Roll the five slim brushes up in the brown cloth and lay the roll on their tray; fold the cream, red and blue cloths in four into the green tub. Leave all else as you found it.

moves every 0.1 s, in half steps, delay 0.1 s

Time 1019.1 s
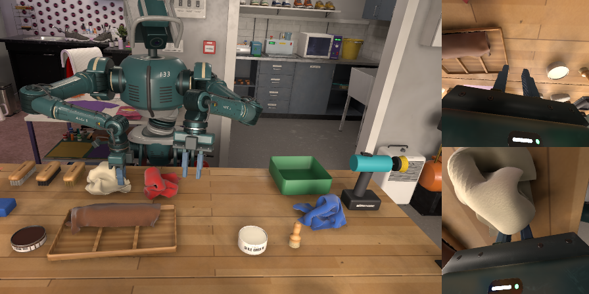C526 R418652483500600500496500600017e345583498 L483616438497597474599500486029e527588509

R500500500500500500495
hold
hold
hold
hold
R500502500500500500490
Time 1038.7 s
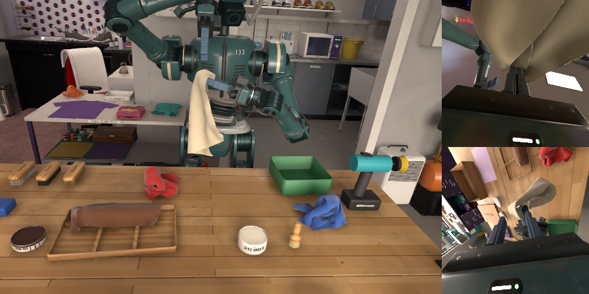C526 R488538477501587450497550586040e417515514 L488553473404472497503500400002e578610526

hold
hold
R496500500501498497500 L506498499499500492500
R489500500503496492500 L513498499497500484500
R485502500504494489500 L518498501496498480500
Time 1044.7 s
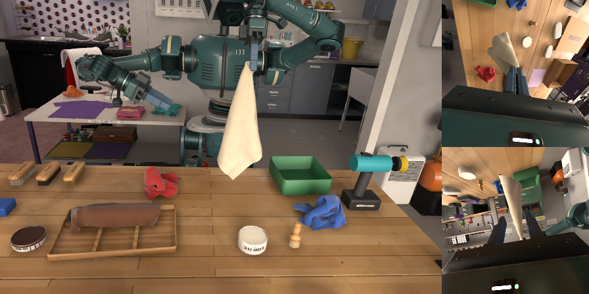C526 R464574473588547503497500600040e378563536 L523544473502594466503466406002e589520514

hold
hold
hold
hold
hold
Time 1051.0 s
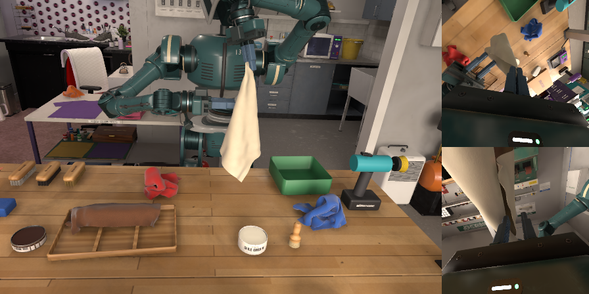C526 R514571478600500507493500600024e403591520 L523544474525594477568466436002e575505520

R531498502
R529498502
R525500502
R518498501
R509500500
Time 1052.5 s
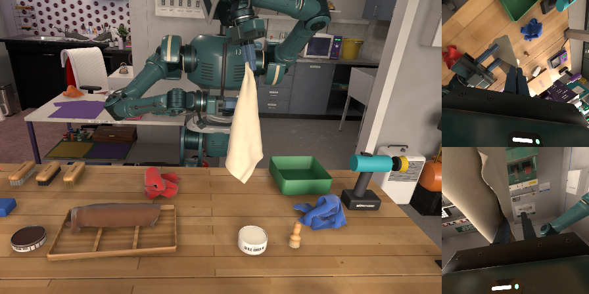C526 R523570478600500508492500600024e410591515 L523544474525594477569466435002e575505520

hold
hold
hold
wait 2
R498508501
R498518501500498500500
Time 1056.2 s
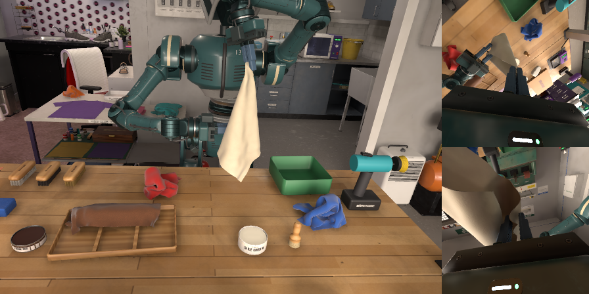C526 R518592478600500510490500600015e409602524 L523544474525594477569466435002e575505520

R500500500500500500492
R500500500500500500493
R500500500500500500495
hold
hold
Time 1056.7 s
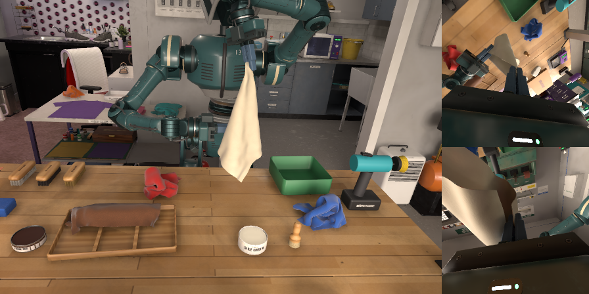C526 R518592478600500510490500600002e409602524 L523544474525594477569466435002e575505520

hold
hold
hold
hold
hold
hold
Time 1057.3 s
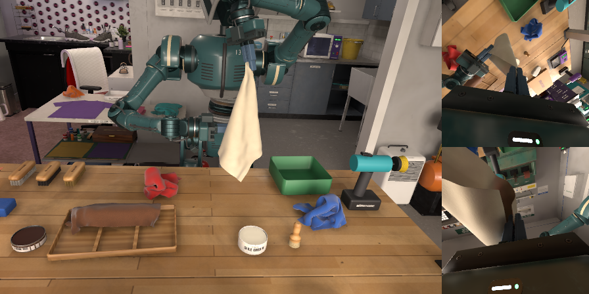C526 R518592478600500510490500600002e409602524 L523544474525594477569466435002e575505520

hold
hold
R489490500501500506500 L504500500498504501500
R477478502499502513500e467460490 L508500499496510502500
R469468503499502518500e457446491 L511500500497516503500
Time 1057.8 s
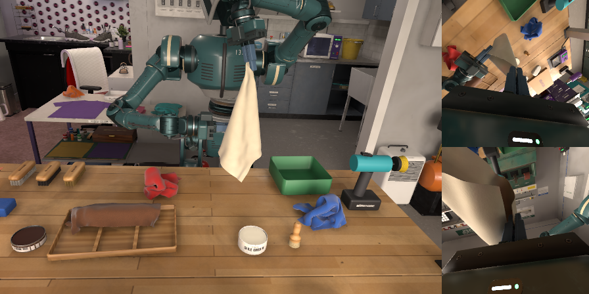C526 R517590478599503510490500600002e408601523 L523544474524594476567466434002e576505520

R463464505498502521500e456442493 L511502500497518503500
R460460504499504522500e456438495 L513502499497520503500
R458458503498504525500e459434496 L513502499497520503500
R458456503499504527500e463432496 L513504499497522503500
R462456503499504527500e472432495 L514504498497524503500
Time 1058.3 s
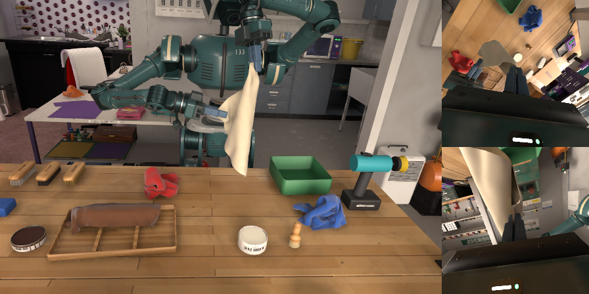C526 R507581479597522506494500600002e396584522 L526545474517594470557466425002e584507522

R469456503499504527500 L514502498498524505500
R474458500498504525500 L513504499500522504500
R479458498496504526500 L513506499500522504500
R485458496495504528500 L513506499501522506500
R489456496494502531500 L514510498501524508500
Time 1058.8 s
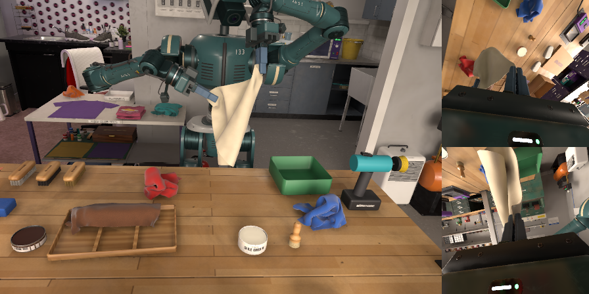C526 R498568479588548501498501600002e391568520 L530546473505594465539466414002e593511523

R490456493490504533500 L514514498501524508500
R489454490488504533500 L514514496502526510500
R489454490488502533500 L514514498504526509500
R491456489488502532500e530432483 L514514498502524510500e531522511
R493458490487504530500 L513516499502524510500
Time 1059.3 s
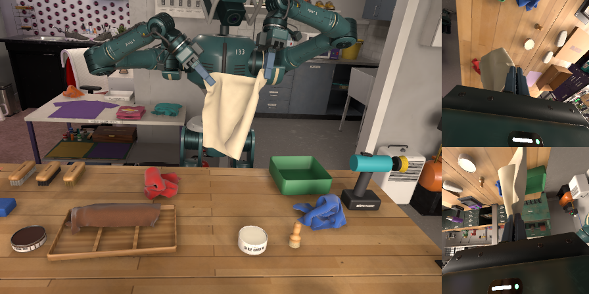C526 R496557477571570495499509600002e397551513 L534549473490594468522471407002e603519524

R493462490487504530500 L511514500504522509500
R493466490488502527500 L510512498503518507500
R494472492492502521500 L511510495502514505500
R494478496494502516500 L510510498502512504500
R497488497
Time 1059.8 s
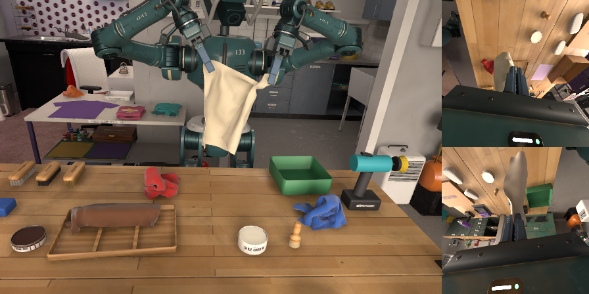C526 R494547474549586484497520598002e406536510 L537553472476593474505474404002e609525526

L500502500500502500500
hold
hold
hold
hold
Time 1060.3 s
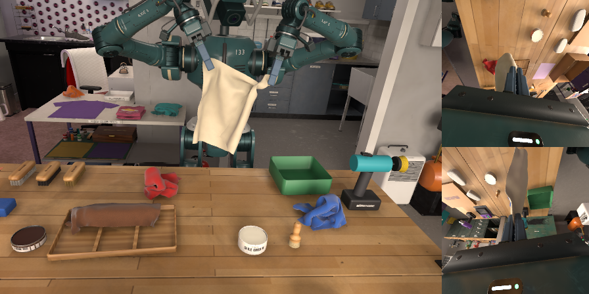C526 R494546474548586483497521598002e407534510 L537553472475593474503474403002e610526526

hold
hold
hold
hold
hold
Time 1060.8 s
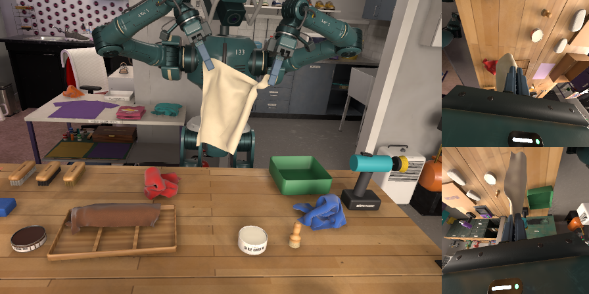C526 R494546474548586483497521598002e407534510 L537553472475593474504474403002e610526526

hold
L500500500500500500534
hold
hold
hold
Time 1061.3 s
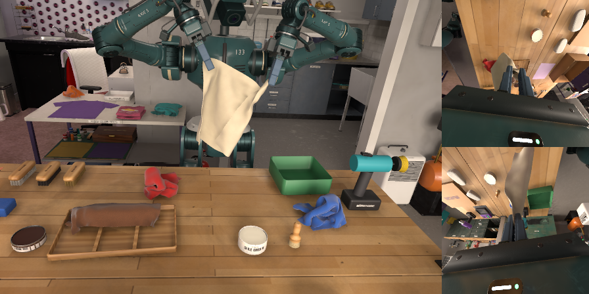C526 R494546474548586483497521598002e407534510 L537553472475593474504474403019e610526526

hold
hold
hold
L503502501501502502500
L505502502501502506500
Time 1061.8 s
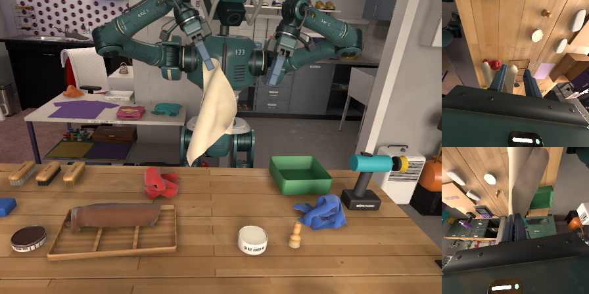C526 R494546474548586483497521598002e407534510 L537553472475593474503474403036e610526526

R500498500498500501500 L510506502501504513500
L516510502503506521500
R501500502 L521512502503506527500
L523514503505506531500
L521518504506508533500
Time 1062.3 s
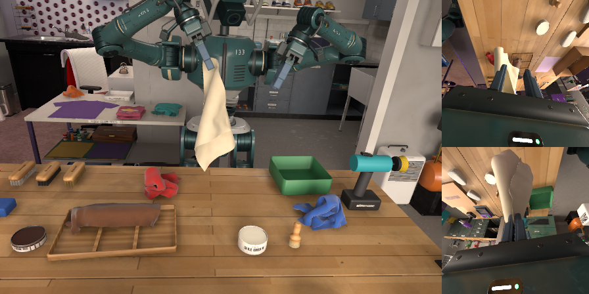C526 R494546474547586483497521598002e407534510 L541556473458588478503477403036e617532530

L519520503504508535500
L514520503504506535500
L511520504506506533500e526536530
L504522505506506533500e519532524
L500528504506504533500e516532521
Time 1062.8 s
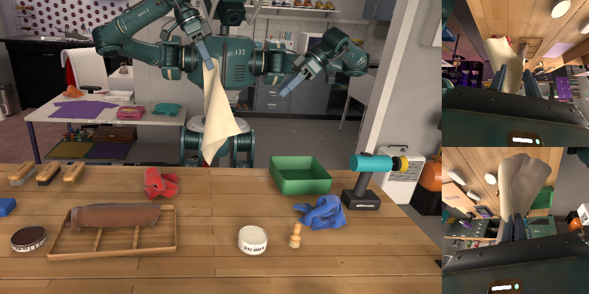C526 R494546474547586483497521598002e407534510 L545561474431571485503482402036e626545538

L499534503506502533500e517540523
L499538503506502534500e514542522
L498542505507504536500e511538519
L498546505507504536500
L498548505509504535500
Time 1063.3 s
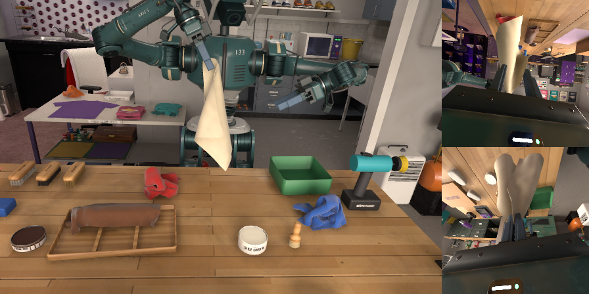C526 R494546474547586483497521598002e407534510 L545570475413548491505489401036e630555544

L498548505509504535500
L498544505508502534500
L497540503507500530500
L497534503504502524500e495542502
L497528503504502520500e490552502
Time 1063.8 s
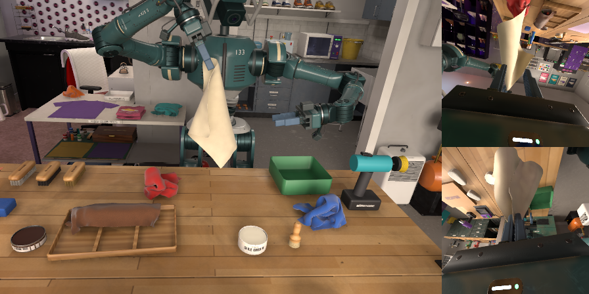C526 R494546474547586483497521598002e407534510 L544584476401516495504498400036e630566546

L499518503503502512500e493538503
hold
hold
L500500500500500500500
hold
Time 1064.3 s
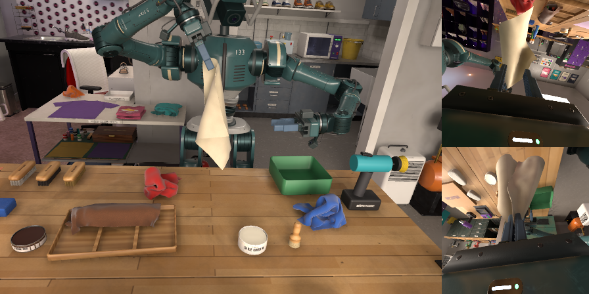C526 R494546474547586483497521598002e407534510 L544587476400509497503500400036e629574547

hold
hold
hold
hold
hold
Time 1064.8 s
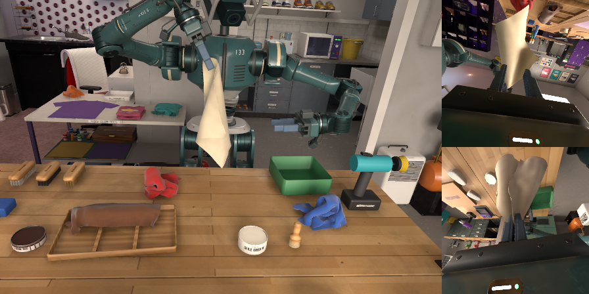C526 R494546474547586483497521598002e407534510 L544587476400509497503500400036e629574547

hold
hold
hold
hold
hold
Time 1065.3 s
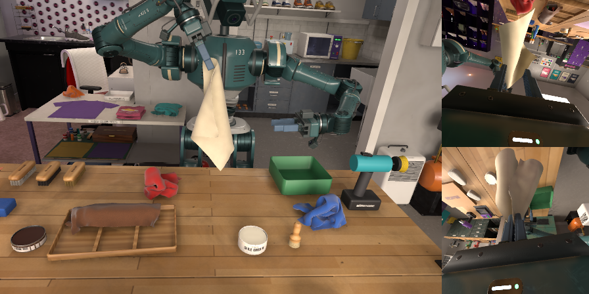C526 R494546474547586483497521598002e407534510 L544587476400509497503500400036e629574547

hold
hold
hold
hold
hold
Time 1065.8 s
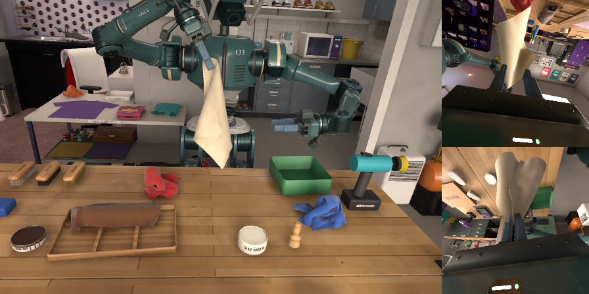C526 R494546474547586483497521598002e407534510 L544587476400509497503500400036e629574547

hold
hold
hold
hold
hold
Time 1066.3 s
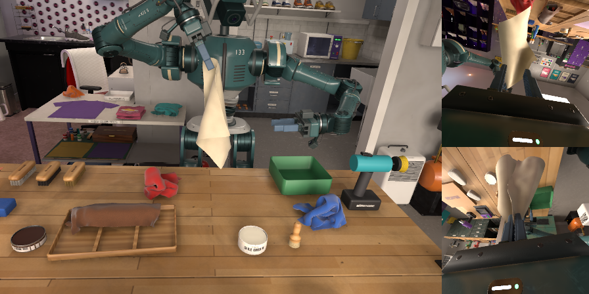C526 R494546474547586483497521598002e407534510 L544587476400509497503500400036e629574547

hold
hold
hold
hold
hold
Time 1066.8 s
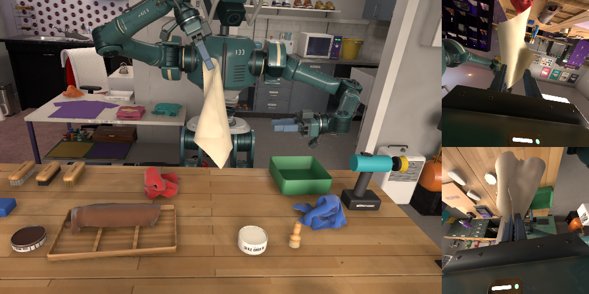C526 R494546474547586483497521598002e407534510 L544587476400509497503500400036e629574547

hold
hold
hold
hold
hold
